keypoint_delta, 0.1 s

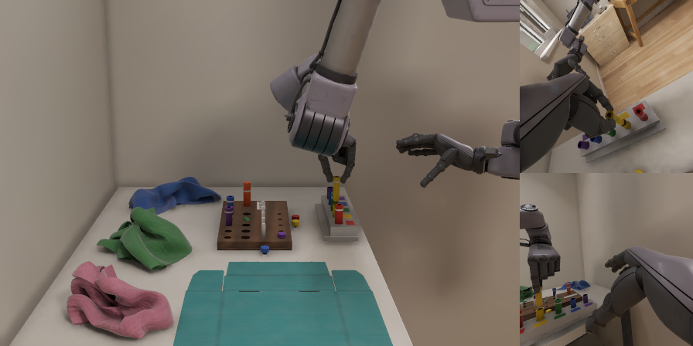R 360 401 1618, -89 44 -6, -36 -62 70, 96, tips 15 -12 123, 26 105 124, 5 106 125, -16 106 122, -40 102 103. L 172 406 1517, 0 100 0, -100 0 -7, 5, tips 14 -32 124, 21 -58 126, 5 -45 63, -12 -43 56, -28 -40 51. Base. Camera 533, 0 25 97, 100 0 0

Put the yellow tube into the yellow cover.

R500500500t500500500i500500500r500500500 L502503501505500500496500499t503489497i499511496m500500500r500500500l500500500
